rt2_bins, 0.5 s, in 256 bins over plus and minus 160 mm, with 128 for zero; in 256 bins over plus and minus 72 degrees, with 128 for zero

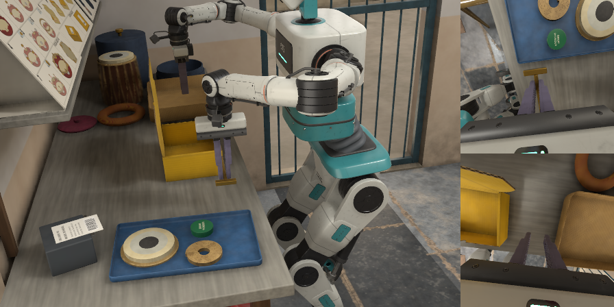R 445 -286 162, -1 -1 -100, 1 -100 1, 34. L 381 272 109, 0 0 -100, 100 -4 0, 9. Base. Camera 503 1495 803, -10 -88 -46, -99 15 -6

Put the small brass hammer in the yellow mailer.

0 128 128 128 128 128 128 188 138 25 139 128 128 130 255 128 128 128
